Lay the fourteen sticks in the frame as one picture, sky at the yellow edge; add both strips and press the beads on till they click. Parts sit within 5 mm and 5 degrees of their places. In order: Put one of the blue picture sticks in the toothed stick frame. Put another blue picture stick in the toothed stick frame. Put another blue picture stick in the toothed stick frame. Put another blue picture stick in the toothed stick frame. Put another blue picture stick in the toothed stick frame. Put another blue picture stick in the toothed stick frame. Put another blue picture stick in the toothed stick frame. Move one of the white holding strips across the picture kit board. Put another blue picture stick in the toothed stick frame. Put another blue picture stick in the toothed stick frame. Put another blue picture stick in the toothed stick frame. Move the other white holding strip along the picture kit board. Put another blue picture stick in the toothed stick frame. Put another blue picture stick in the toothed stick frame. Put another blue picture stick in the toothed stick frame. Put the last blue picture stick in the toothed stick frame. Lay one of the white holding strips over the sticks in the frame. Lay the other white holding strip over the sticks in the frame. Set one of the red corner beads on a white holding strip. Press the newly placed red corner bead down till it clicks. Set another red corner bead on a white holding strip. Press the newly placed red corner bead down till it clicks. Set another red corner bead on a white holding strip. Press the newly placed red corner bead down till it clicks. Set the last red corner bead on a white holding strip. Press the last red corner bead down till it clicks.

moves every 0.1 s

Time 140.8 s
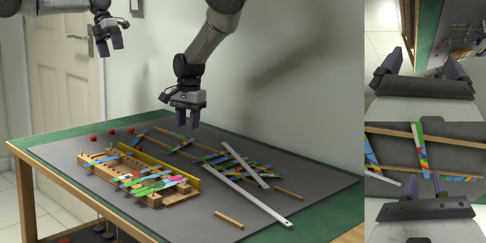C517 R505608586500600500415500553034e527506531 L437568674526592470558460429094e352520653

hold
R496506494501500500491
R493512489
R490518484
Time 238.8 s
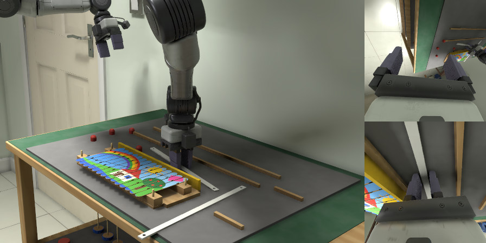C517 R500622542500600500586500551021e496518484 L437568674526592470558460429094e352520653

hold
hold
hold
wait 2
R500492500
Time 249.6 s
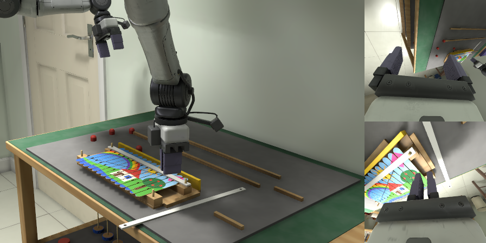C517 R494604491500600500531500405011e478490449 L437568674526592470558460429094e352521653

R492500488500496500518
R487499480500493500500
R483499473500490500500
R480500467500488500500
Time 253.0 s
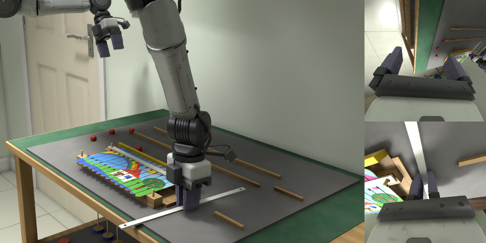C517 R504622485500600500558500418013e484501458 L437568674526592470558460429094e352521653

hold
hold
R500493500
R500484500
R500474499
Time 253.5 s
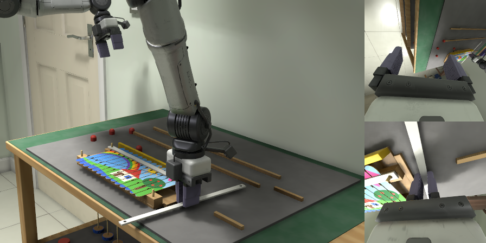C517 R504618485500600500558500418013e485498456 L437568674526592470558460429094e352521653

R498467501500502500500
R488468508500512500500
R478474516500522500500
R470485521500527500500
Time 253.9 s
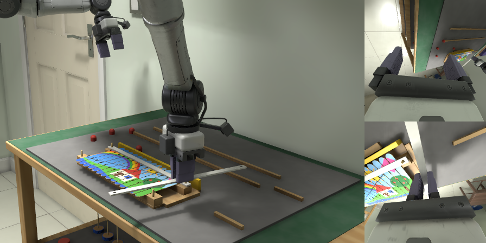C517 R501607487500600500548500412013e483489450 L437568674526592469558460429094e352521653

R468493522500530500500
R466498522501531500500e476511499
R467500522501531500500
R467500522500531500500
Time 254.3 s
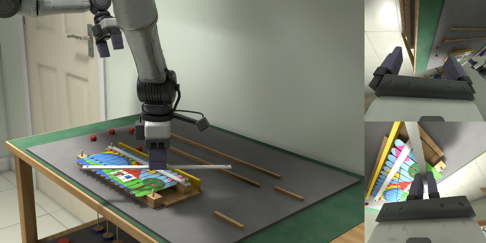C517 R485603498500600500499500400013e472493449 L437568674526592469558460429094e352521653

R467500522500531500500
R467500522500531500500
R468501522500531500500
R468502521500530500500
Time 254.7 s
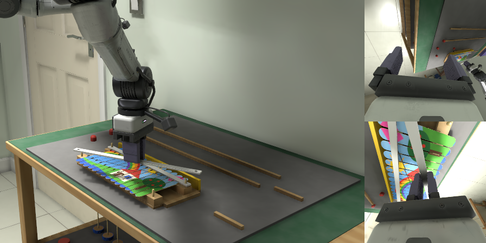C517 R471603507500600500454500411013e455500451 L437568674526592469558460429094e352521653

R469504520500528500500
R475506517500523500500e465512514
R482508512500517500500
R492510506501509500500
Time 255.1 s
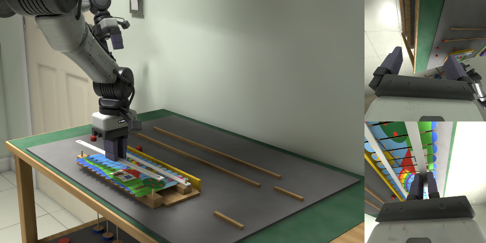C517 R461606515500600499427500432013e439506457 L437568674526592470558460429094e352520653

R496512502501503500500
R500510501
R500507500
R500504500
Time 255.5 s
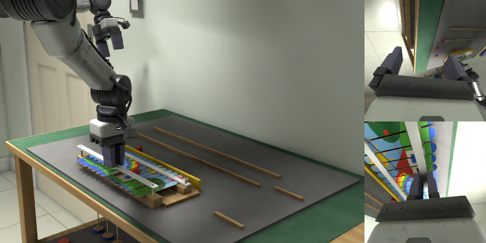C517 R460610515500600500425500434013e438508460 L437568674526592470558460429094e352520653

hold
hold
R501500500
hold
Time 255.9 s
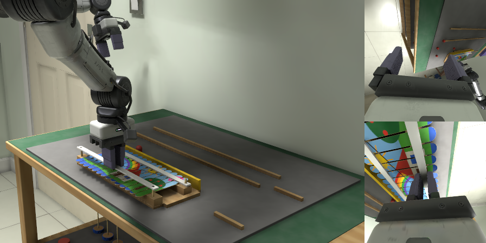C517 R460611515500600500425500434013e438508460 L437568674526592470558460429094e352520653

hold
hold
R500502500
R500503500
R499503500
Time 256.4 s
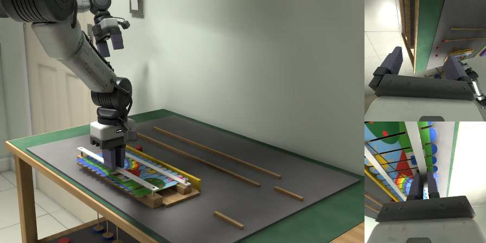C517 R460611515500600500425500434013e438508460 L437568674526592470558460429094e352520653

R499504500
R500505500
R500506500
R500506500
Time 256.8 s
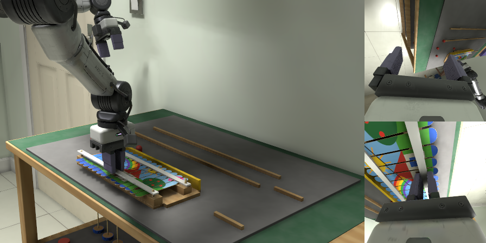C517 R460614515500600500425500434013e438510461 L437568674526592470558460429094e352520653

R500505500
R500503500
hold
R500501500
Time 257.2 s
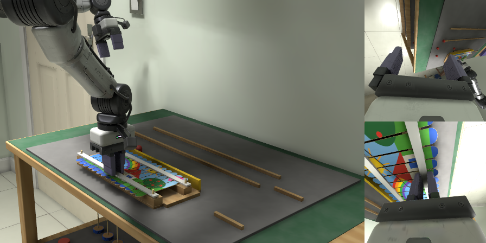C517 R460615515500600500425500434013e438510462 L437568674526592470558460429094e352520653

hold
hold
hold
R500500500500500500507
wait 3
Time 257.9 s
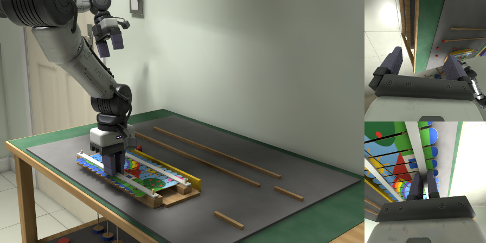C517 R460615515500600500425500434017e438510462 L437568674526592470558460429094e352520653

hold
hold
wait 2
R500491500
R501483502
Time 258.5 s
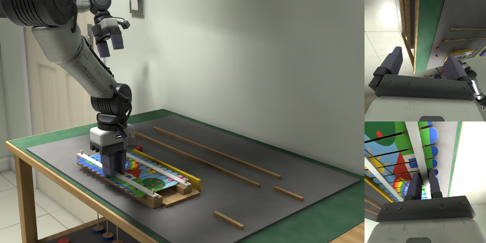C517 R460614515500600500425500434020e437510462 L437568674526592470558460429094e352520653

R502478510
R503478523500500500516e500503502
R505484539e500515515
R507492549e498526527
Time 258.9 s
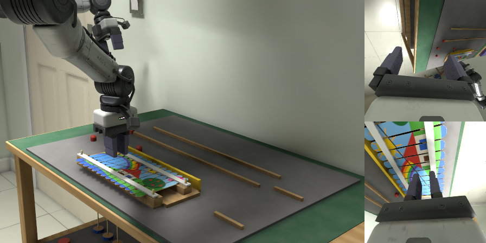C517 R461606522500600500425500434020e437511463 L437568674526592469558460429094e352521653

R507497554e497530535
R507498555e499530539
R508498554e501528541
R508499554e502527543
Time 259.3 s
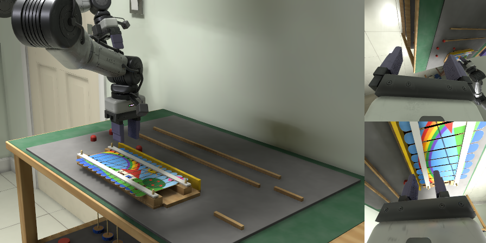C517 R464604548500600500425500434036e437524479 L437568674526592470558460429094e352520653

R507500553e503525544
R507501551e504522544
R506505541e505516538
R504509530e505511530
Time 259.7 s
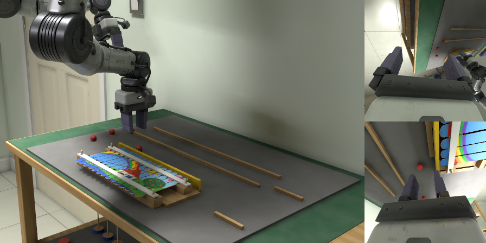C517 R467604567500600500425500434036e438533497 L437568674526592470558460429094e352521653

R502512515e504507518
R501513505e503504509
R500511500
R500508500
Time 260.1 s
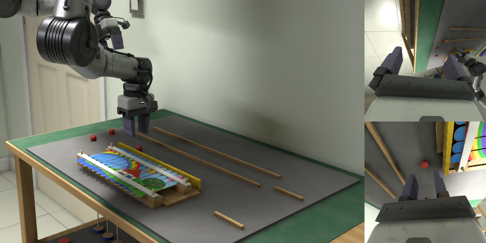C517 R468610573500600500425500434036e439535502 L437568674526592470558460429094e352521653

hold
hold
hold
hold
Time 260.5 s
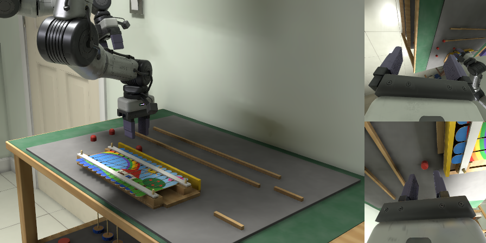C517 R468611573500600500425500434036e440535503 L437568674526592470558460429094e352521653

R503508496500500500495
R506516493
R506519493
R503517496
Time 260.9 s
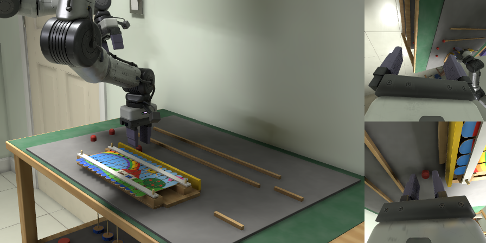C517 R470617571500600500425500434031e441535503 L437568674526592470558460429094e352521653

R501513499
R500509500
hold
R500501500
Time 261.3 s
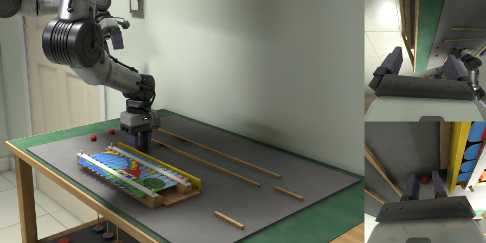C517 R470621571500600500425500434031e442536504 L437568674526592470558460429094e352521653

R500500500500500500481
hold
hold
hold
hold
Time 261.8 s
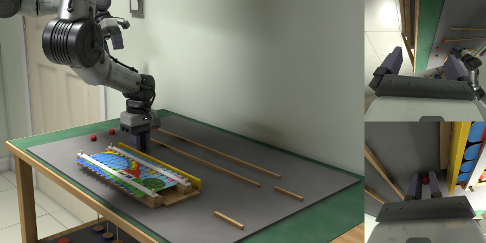C517 R470621571500600500425500434020e442536504 L437568674526592470558460429094e352521653

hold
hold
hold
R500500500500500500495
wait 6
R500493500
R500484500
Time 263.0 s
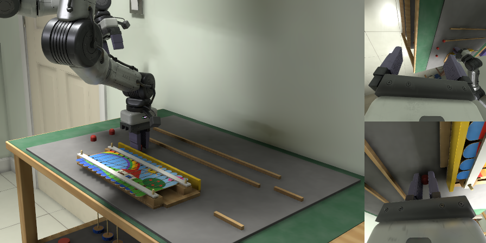C517 R470618571500600500425500434016e441536504 L437568674526592470558460429094e352521653

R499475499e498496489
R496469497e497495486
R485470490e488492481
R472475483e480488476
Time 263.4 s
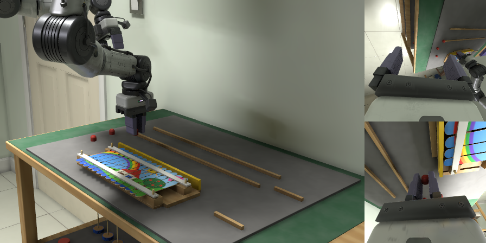C517 R466606568500600500425500434017e438533498 L437568674526592469558460429094e352521653

R466486480e479486477
R468496481e481487481
R475502485e486490487
R482504489
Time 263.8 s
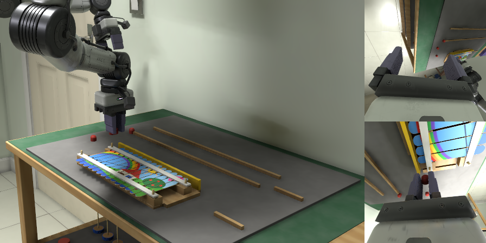C517 R453604561500600500425500434016e431528489 L437568674526592469558460429094e352521653

R491506494
R497508498
hold
R500502500
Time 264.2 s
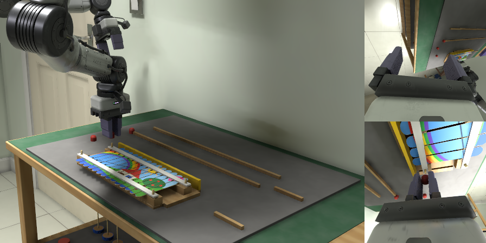C517 R452607560500600500425500434016e429527489 L437568674526592470558460429094e352520653

hold
R500501500
hold
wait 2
R501503499
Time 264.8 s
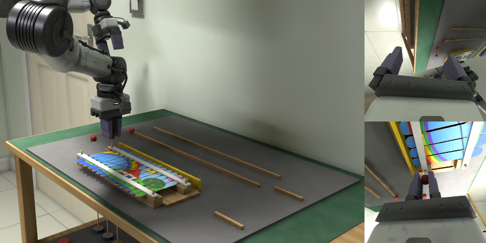C517 R452607560500600500425500434016e429527489 L437568674526592470558460429094e352520653

R501506499
R501507499
R500506500
R500505500
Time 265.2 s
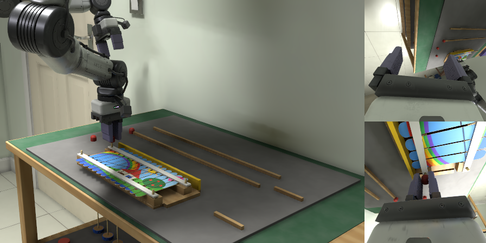C517 R452609559500600500425500434016e430528489 L437568674526592470558460429094e352520653

R500504500
R500504500
R500503500
hold
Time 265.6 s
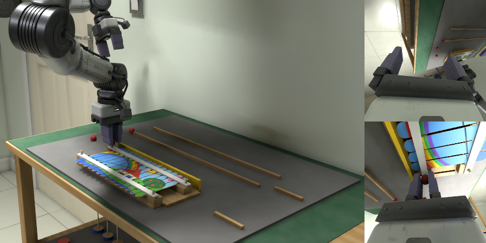C517 R452611559500600500425500434016e430528490 L437568674526592470558460429094e352520653

hold
R499503500
R499506500500500500510
R500504500500500500507
